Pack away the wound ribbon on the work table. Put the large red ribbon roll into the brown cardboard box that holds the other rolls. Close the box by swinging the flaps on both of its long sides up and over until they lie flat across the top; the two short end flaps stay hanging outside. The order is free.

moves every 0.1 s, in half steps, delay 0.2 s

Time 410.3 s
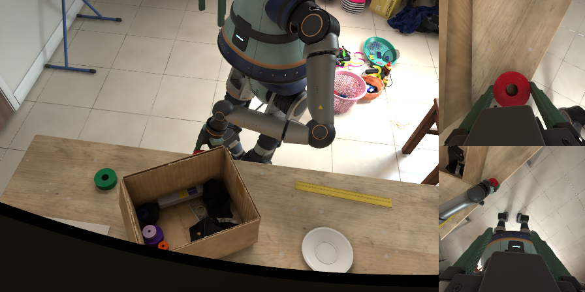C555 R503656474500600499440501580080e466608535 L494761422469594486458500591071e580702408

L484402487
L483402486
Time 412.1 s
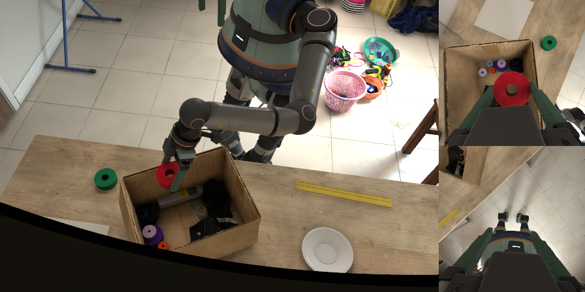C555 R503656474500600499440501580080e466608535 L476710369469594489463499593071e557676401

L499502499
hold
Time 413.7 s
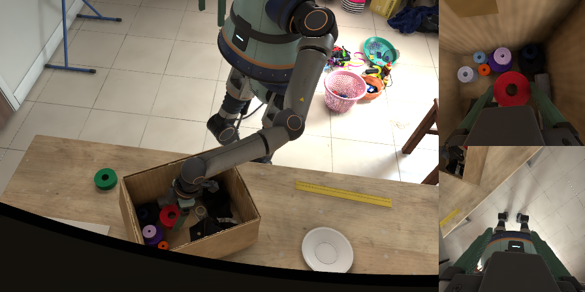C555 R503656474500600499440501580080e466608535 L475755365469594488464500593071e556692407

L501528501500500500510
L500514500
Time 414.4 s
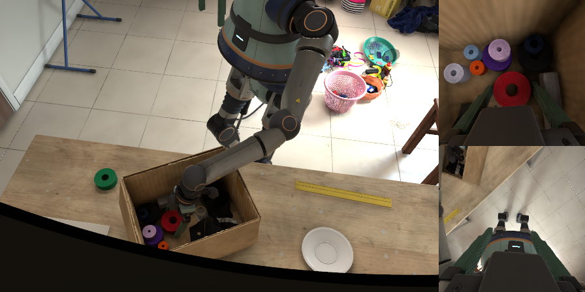C555 R503656474500600499440501580080e466608535 L475762365468594488464500593080e554695409

L501418499
L501402499
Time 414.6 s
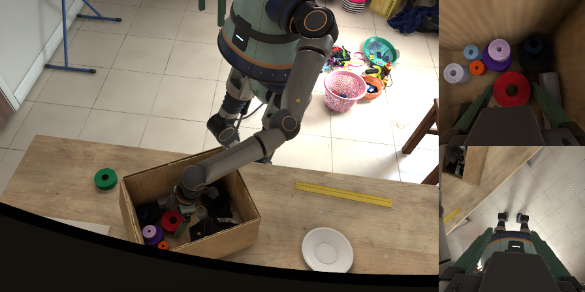C555 R503656474500600499440501580080e466608535 L475762365468594488464500593080e554695409

L500404500500500500460
L501406501501500499460e507460482
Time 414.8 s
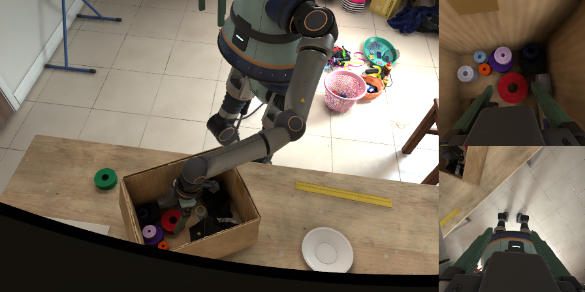C555 R503656474500600499440501580080e466608535 L475748365468594487463500593080e558691406

L503408506501500499460e505460483
L507418518500500503460e518472484
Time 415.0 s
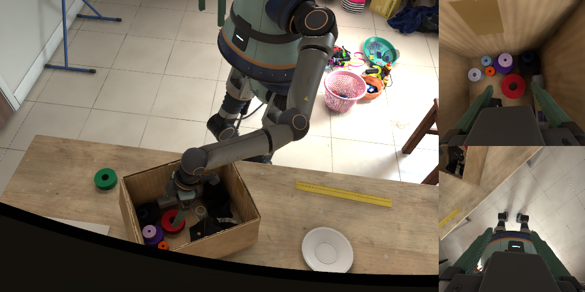C555 R503656474500600499440501580080e466608535 L475741365468594487463500593075e558689405

L513426535499500504460
L523438556500500506460
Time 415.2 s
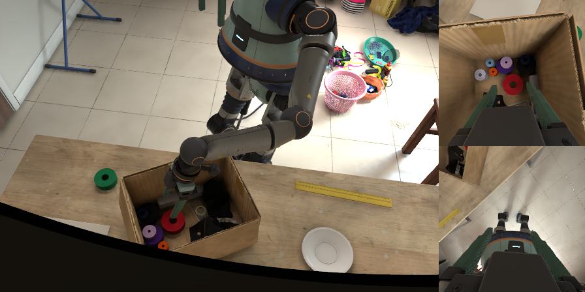C555 R503656474500600499440501580080e466608535 L476731366468594487463500593057e559685403

L531450572500500508460
L534458580499500510466
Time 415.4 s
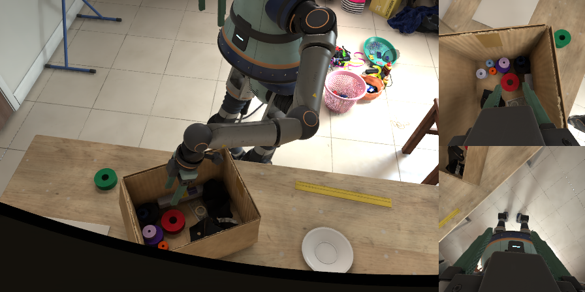C555 R503656474500600499440501580080e466608535 L477723371466593486463500593039e563683401

L536460586500500508500
L536460586500502508500
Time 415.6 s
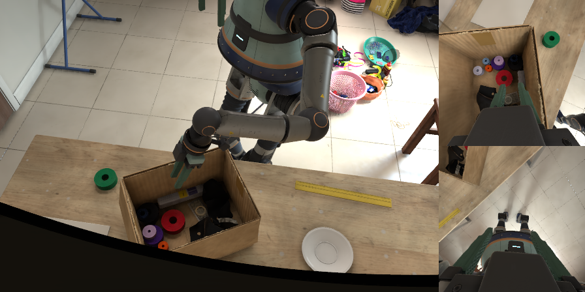C555 R503656474500600499440501580080e466608535 L482716381462591485462500593016e572683400

L535464582500502508500
L536476577500500508500
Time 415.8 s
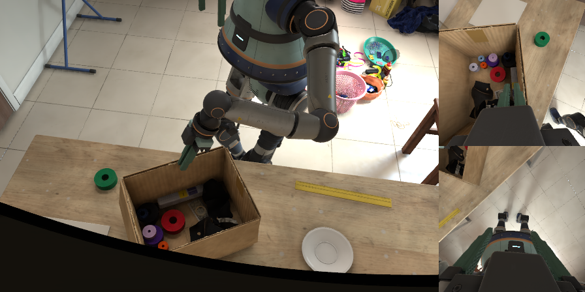C555 R503656474500600499440501580080e466608535 L485713388459590484462499593003e575683400

L536488572502500510500
L536508560499502510500
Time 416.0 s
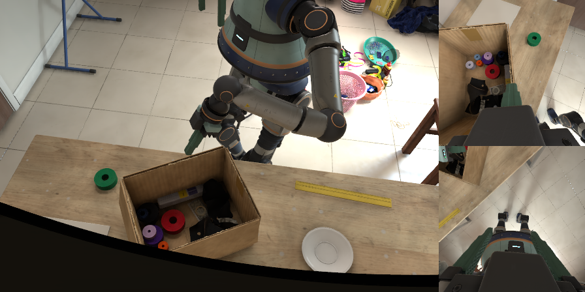C555 R503656474500600499440501580080e466608535 L490709399455588484463498593000e582683399

L536526549497500509500
L536546541497500509500
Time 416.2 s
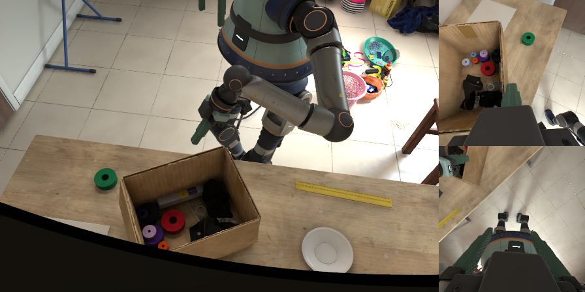C555 R503656474500600499440501580080e466608535 L493708405453587483463497593000e585683400

L536562529497500509500
L537576522497500509500
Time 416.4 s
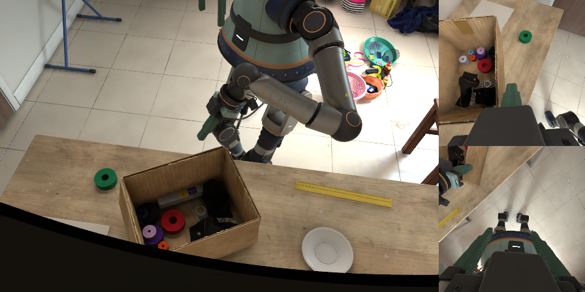C555 R503656474500600499440501580080e466608535 L498714410449584481463498593000e593684401

L538586518496500507500
L538588515494500509500
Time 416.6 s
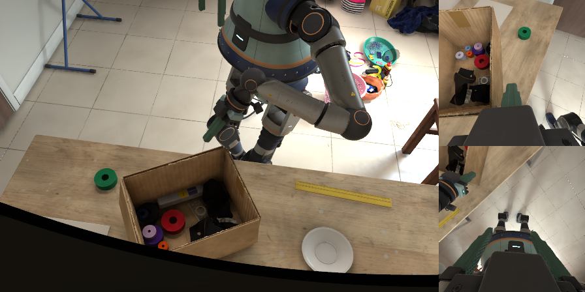C555 R503656474500600499440501580080e466608535 L501720412447583480463498593000e597684402

L538588515494500509500
L538590515496500507500
